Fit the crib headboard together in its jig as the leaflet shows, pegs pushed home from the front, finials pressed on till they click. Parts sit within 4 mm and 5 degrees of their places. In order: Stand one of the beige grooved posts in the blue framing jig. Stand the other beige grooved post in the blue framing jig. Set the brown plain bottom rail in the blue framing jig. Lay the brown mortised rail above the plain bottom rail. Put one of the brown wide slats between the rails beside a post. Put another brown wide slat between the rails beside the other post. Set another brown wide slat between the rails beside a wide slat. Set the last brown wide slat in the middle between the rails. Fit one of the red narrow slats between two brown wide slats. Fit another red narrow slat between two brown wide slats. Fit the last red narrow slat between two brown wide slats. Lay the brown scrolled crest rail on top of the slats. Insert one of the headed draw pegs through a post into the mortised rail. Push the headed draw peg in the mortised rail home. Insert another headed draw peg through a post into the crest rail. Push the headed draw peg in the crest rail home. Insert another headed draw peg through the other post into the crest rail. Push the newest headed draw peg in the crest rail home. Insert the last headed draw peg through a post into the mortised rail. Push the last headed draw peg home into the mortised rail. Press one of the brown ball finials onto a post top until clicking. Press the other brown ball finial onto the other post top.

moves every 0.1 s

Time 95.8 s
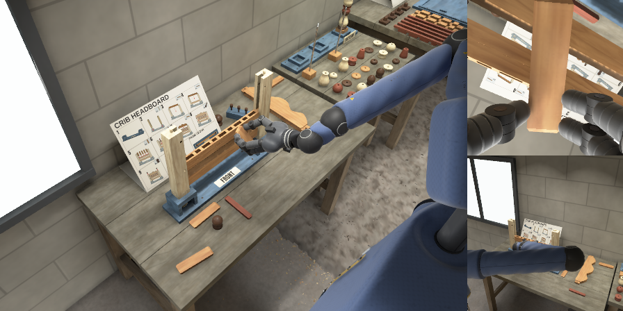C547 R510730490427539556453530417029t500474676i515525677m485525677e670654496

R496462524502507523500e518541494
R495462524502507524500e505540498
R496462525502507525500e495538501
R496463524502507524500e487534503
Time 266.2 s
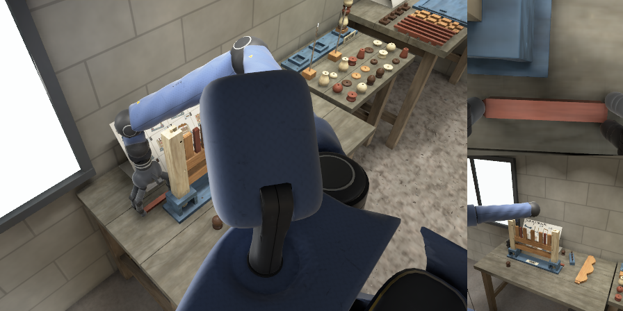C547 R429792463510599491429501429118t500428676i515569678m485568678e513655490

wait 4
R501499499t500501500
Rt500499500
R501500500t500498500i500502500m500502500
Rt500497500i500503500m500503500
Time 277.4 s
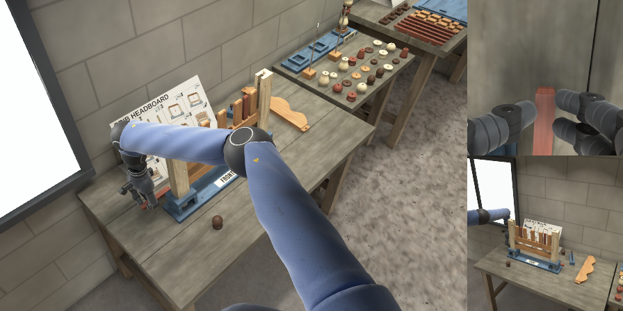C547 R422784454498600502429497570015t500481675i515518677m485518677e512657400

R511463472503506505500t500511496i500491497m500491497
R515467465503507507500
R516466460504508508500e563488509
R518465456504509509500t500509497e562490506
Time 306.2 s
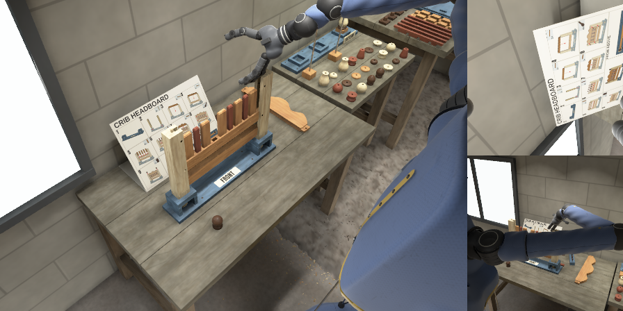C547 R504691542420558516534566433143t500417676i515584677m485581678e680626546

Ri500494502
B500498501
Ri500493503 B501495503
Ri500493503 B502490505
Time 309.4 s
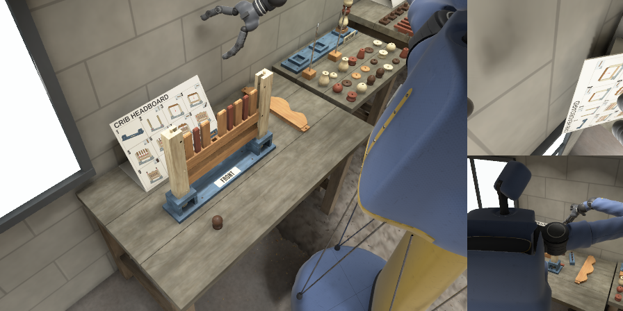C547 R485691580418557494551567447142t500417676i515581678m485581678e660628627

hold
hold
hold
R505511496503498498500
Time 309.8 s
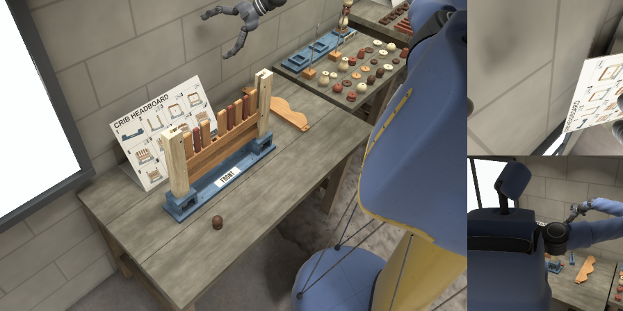C547 R485691579418557494551568447142t500417676i515581678m485581678e660627627

R508524492506495495500
R512537486509492492500
R514545482511490490500e468496502
R517552479512488488500e460493501
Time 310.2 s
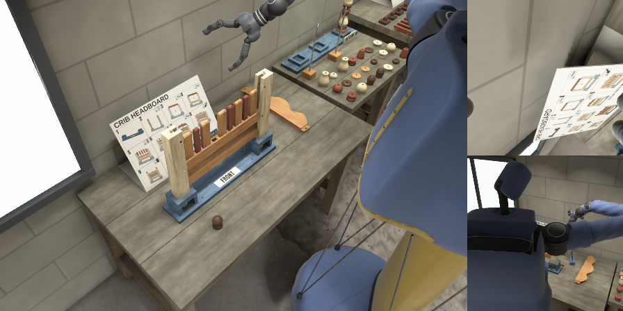C547 R489705574425566494563568461142t500417676i515581678m485581678e654628627

R517554479513488487500e453492500
R518555479515487486500e446493499
R518556478516486485500e441493498
R517553479514483485500e440495496
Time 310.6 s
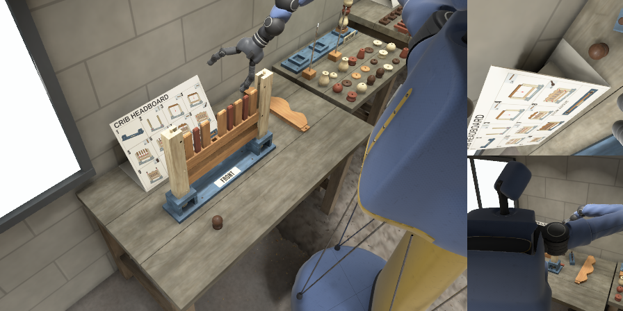C547 R497728565440580496580560489142t500417676i515581678m485581678e639625627

R517552480511480484500e441496494
R515548483509479484500e441497492
R515546484507478484500
R514544485507478484500e443512490
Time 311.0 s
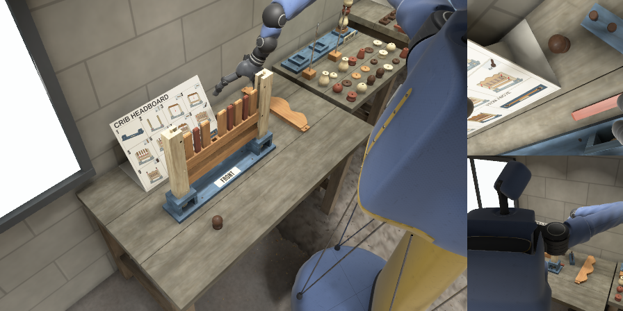C547 R504749557460591493589540522142t500417676i515581678m485581678e620625624

R513542486507478484500e442514488
R513541486507478484500e437510484
R512539486507478485500e433506479
R511537486507479486500e435511477
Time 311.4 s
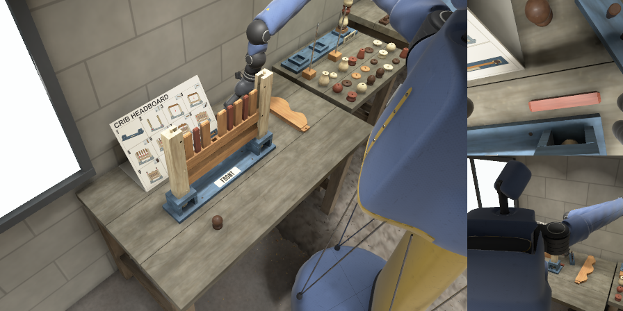C547 R509766551483598494583517553142t500417676i515581678m485581678e599628619

R510533488506482487500e445523479
R509525491504486490500e455521481
R507518495503490493500e466513485
R504509498502495496500
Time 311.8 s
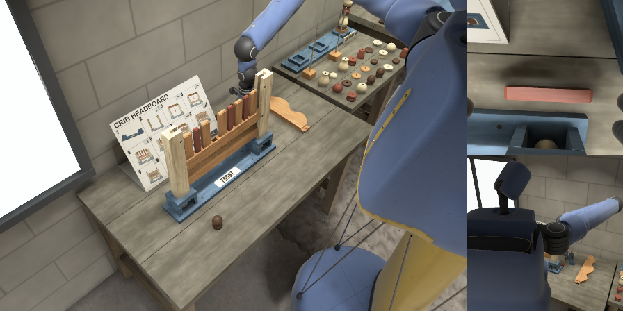C547 R513777548499600499571502571142t500417676i515581678m485581678e585634613

hold
hold
hold
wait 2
R501501501
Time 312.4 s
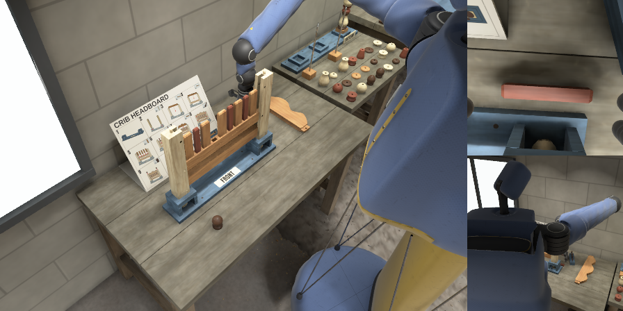C547 R513778547500600500570500572142t500417676i515581678m485581678e583635612

R502502502
R502502502
hold
R501500501
hold
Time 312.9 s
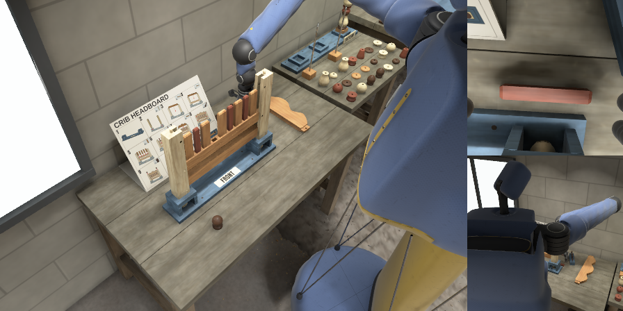C547 R513779548500600500570500572142t500417676i515581678m485581678e583635612

R501502501
R502510500
R502518500
R503523500
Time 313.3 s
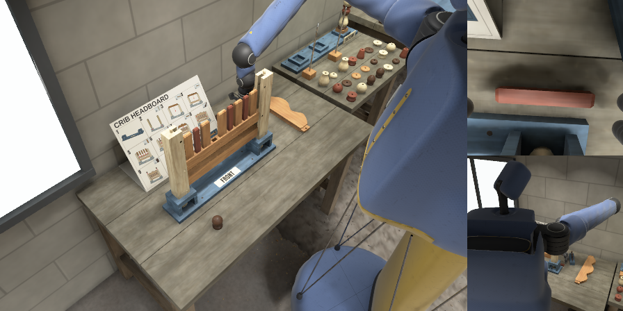C547 R513783548501600500570500572142t500417676i515581678m485581678e582637612

R502523500
R503522500
R502518501
R502514501
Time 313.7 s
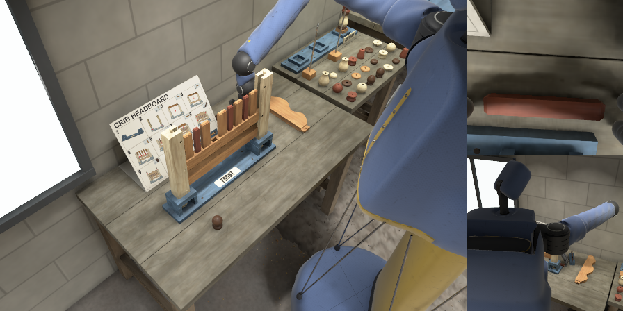C547 R514792548501600500570500572142t500417676i515581678m485581678e581643611

R501509500500500501500
R501504500
R502502501
hold
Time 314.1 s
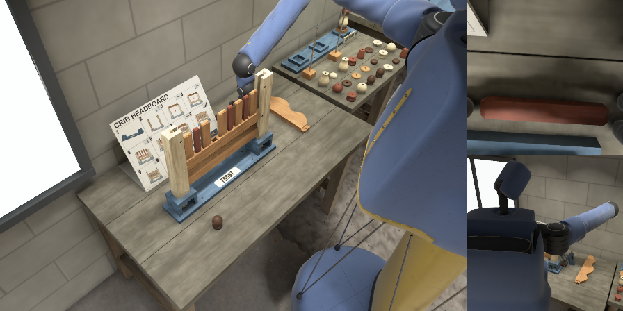C547 R514794548500600500570500572142t500417676i515581678m485581678e581645611

hold
Rt500506500i500495500m500495500
R501500500t500513500i500488500m500488500
Rt500504501i500498501m500498501
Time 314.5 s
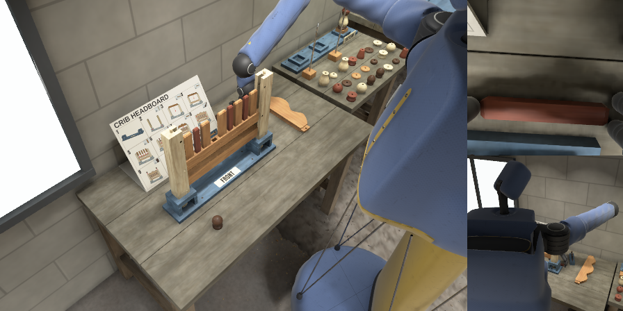C547 R514793548500600500570500572126t500426677i515574678m485574678e581645611

Rt500505501i500497501m500497501
Rt500506501i500495501m500495501
Ri500494501
Rt500505501i500495501
Rt500505501i500494501m500495501
R501501501500499501500
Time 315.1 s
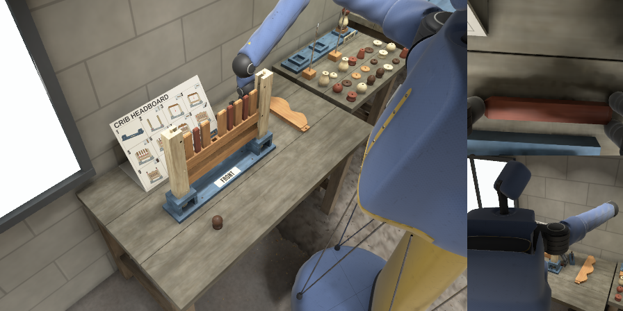C547 R514793548500600500570500572122t500429678i515573679m485573679e580644611

R498501502500496500500t500506500
R495501502500493500500m500495500
R492501503500490500500i500494500m500494500
R492501503500489501500e491507495
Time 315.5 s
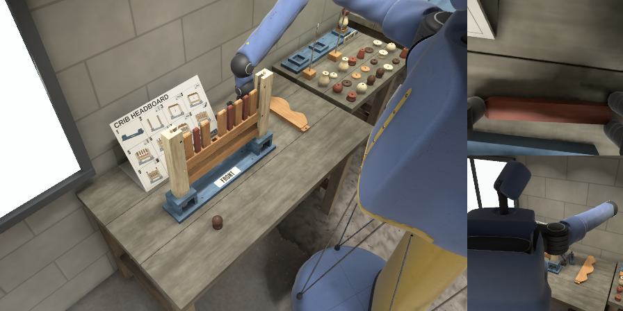C547 R512793548500600500563499577121t500429677i515572679m485572678e579644610

R491501503499489501500t500506501m500495501e494514496
R492501504500489500500e490511494
R491501504500489500500
R491500503500489501500
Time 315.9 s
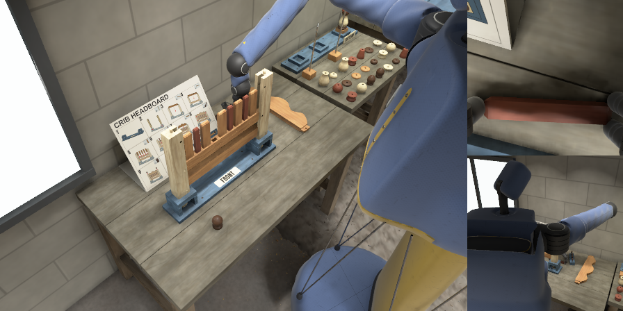C547 R508793550500600500550500587120t500429677i515572678m485572678e578646610

R492500503500489501500
R492501503500489500500
R493501503500491500500
R495500503500493500500
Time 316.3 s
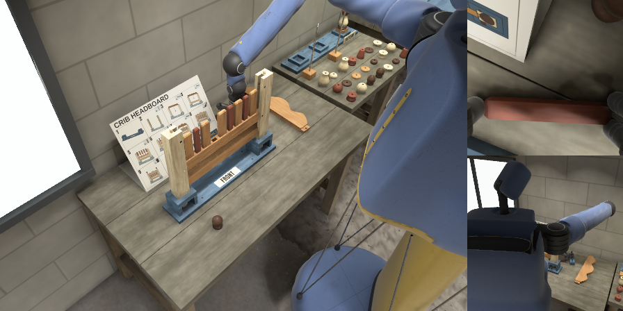C547 R504793550500600500538500593120t500429677i515572678m485572678e576645608

R498500502500496500500
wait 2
Ri500496501
Rt500503500i500498500m500498500
Rt500499500i500501500m500501500
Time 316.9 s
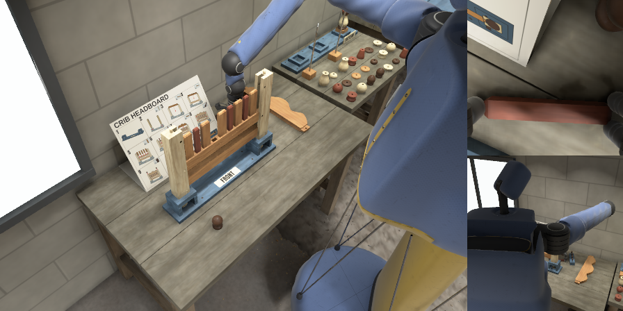C547 R503793551500600500533500594122t500428677i515572678m485573678e575644608

Rt500498500i500502500m500502500
Rt500497500i500503500m500503500
Rt500496500i500504500m500504500
Rt500493500i500506500m500507500
Rm500504500
hold
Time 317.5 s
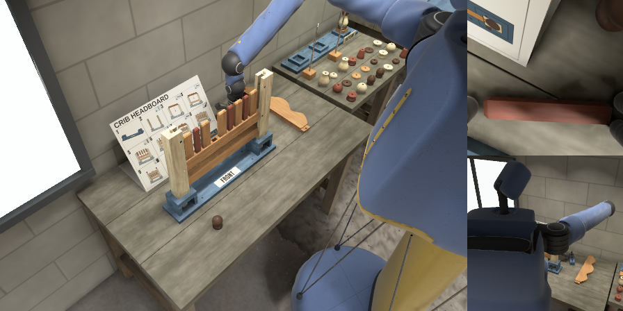C547 R503793551500600500533500594136t500420677i515579678m485579678e575644608

hold
hold
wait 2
R501496500
R501490500
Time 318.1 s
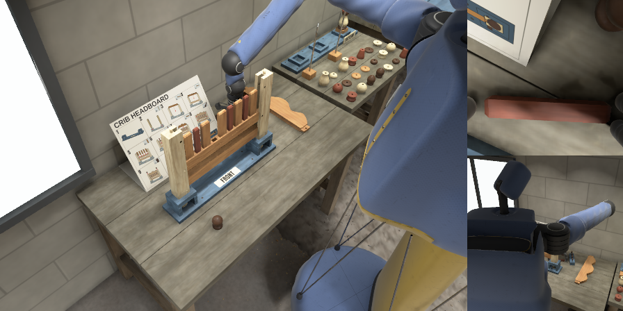C547 R503792551500600500533500594138t500419677i515580678m485579678e575644608

R501485501
R501485501
R501489501
hold
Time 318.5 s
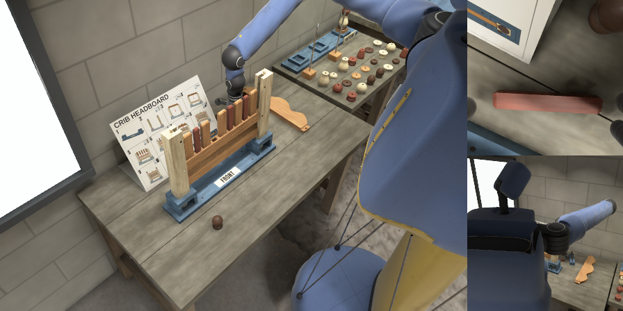C547 R503787551500600500533500594138t500419677i515580678m485579678e577641609

hold
R502500500500501500500
R502496501500505500500t500509500i500491500m500492500
R503491501500511500500t500512500i500488500m500489500
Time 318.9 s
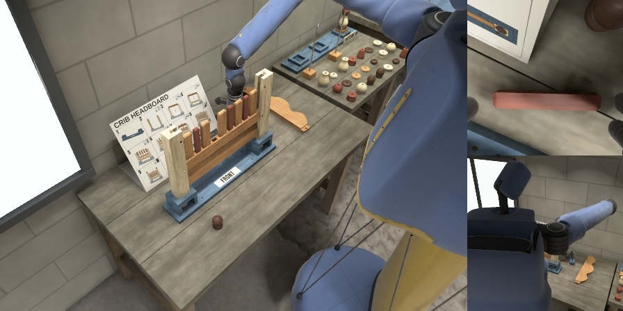C547 R503786551501600500538500593128t500424677i515575678m485575678e577641609

R503486501500518500500i500489500m500489500
R504482501500523500500t500506500i500489500m500489500
R505480502500526500500t500504500i500488500m500489500
R505479502500528500500t500505500i500488500m500489500
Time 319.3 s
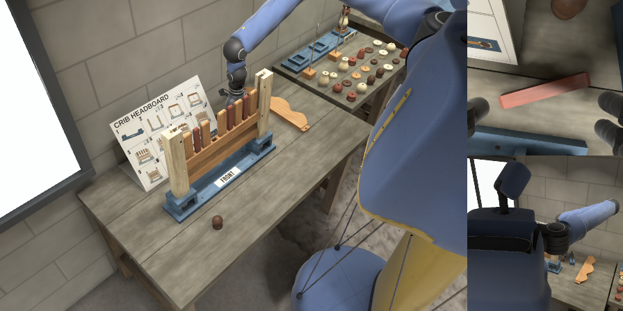C547 R504778552500600500566500575105t500433677i515560678m485561678e581639611

R504480503500529500500t500507500i500488500m500489500
R503482503500528500500t500508500i500488500m500489500
R503486504500528499500t500508500i500488500m500488500e495497498
R503489505500528499500t500509500i500488500m500488500
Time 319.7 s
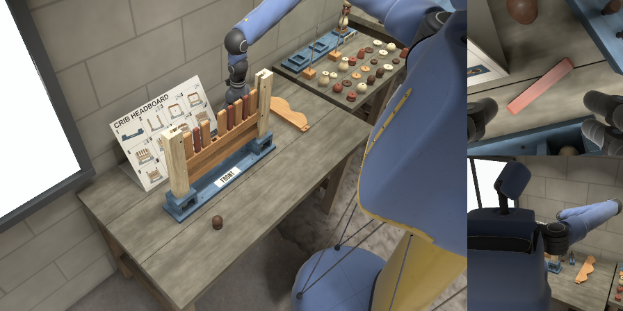C547 R505771553501600500591499542081t500442677i515546678m485547678e585638613

R502493506500528500500t500509500i500488500m500488500
R502498507500528500500t500509500i500488500m500488500
R502504509500529499500t500511500i500488500m500488500e492508497
R501509509500528499500t500512500i500489500m500488500
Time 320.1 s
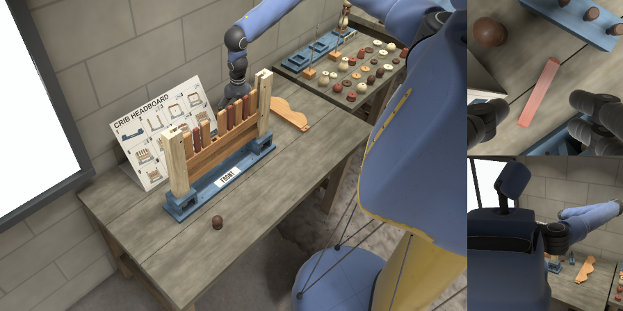C547 R505771556502600500600498501055t500455677i515531678m485533678e587639614

R501514510500526500500t500512500i500495500m500494500
R502519511500523500500t500513500i500497500m500495500
R503520511500518500500t500502499m500498499
R503518508500513500500t500503498i500496499m500495499
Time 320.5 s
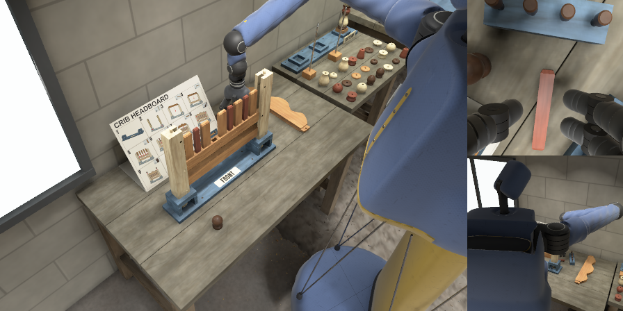C547 R506778560502600499596498471039t500465677i515527678m485526678e589644615

R503511504t500505500i500499500m500499500
R502504501501502501500t500505500
R501500500t500504500
Rt500501500i500499500m500499500
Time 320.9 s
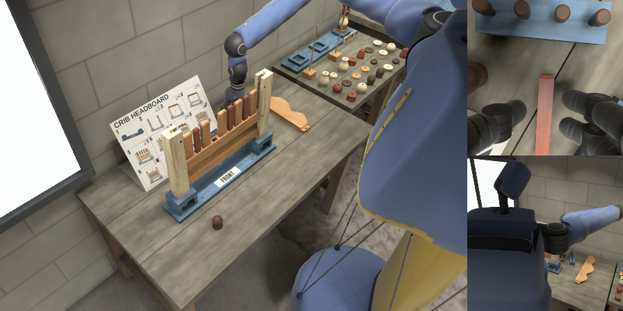C547 R506780561501600500595499467033t500470676i515526678m485525678e589646615

Rt500502500i500501500m500501500
hold
R502502500i500501500
R502510501
R502519502
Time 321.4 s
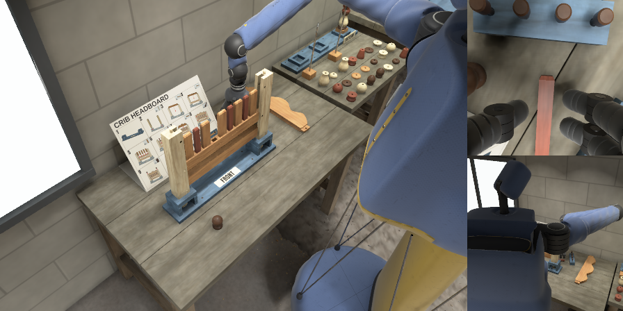C547 R506782561501600500595499468032t500472676i515526678m485526678e589647615

R503526502e484514492
R503526502500500500500e485515492
R502520502e487513493
R502513501
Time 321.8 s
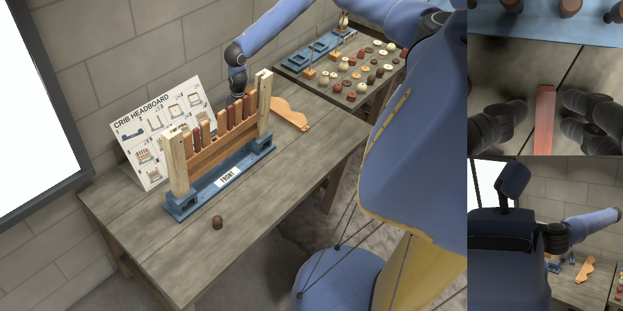C547 R506792561502600500595498468032t500472676i515526678m485526678e587651614

R502510501
R501507501
R501504501
hold
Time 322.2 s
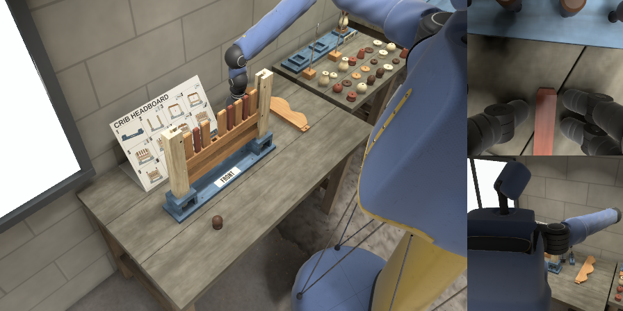C547 R507793561501600500595499468031t500473676i515526678m485526678e587653614

hold
Rt500507501i500491500m500492500
Rt500501500i500498500m500498500
R502504500t500508498i500494498m500494498
Rt500514495i500490496m500490496
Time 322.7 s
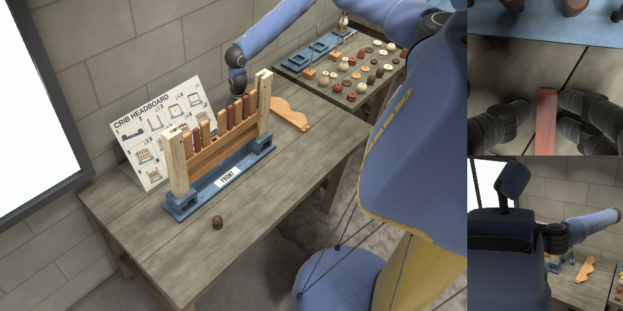C547 R506793562501600500595499468024t500475676i515522678m485522678e587653614

Rt500515495i500489497m500489497
hold
R503496500
R503484500t500511497m500492498
